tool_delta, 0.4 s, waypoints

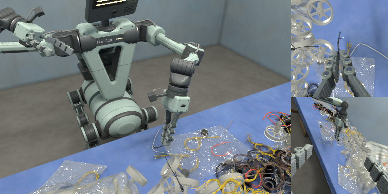R -277 326 729, 85 39 -36, -22 -37 -90, 116. L 70 557 560, -18 94 -30, -47 19 86, 3. Camera 647, 0 57 82, 100 0 0

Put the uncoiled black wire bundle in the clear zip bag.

R500500500500500500500 L351473447540476468497
